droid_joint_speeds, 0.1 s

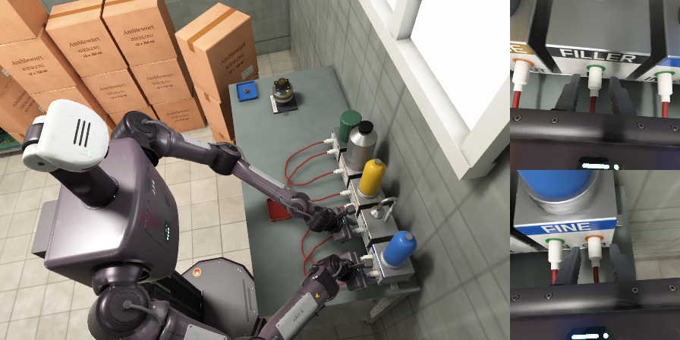R joints 51 24 -81 63 -15 -39 -90, 684 -124 62, 68 1 -73, 1 -100 0, 38. L joints 41 9 -63 55 -3 -46 -115, 684 33 62, 68 0 -73, 0 -100 0, 38. Torso joints 912. Base. Camera 410 -377 1198, -4 54 -84, 98 -13 -13

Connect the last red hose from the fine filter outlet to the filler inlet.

[-0.05, 0.51, 0.14, 0.97, -0.25, -0.43, 0.18, 0.66, -0.22, 0.46, 0.06, 1.05, -0.08, -0.54, 0.07, 0.65, 0.000, 0.000, 0.000, 0.00]
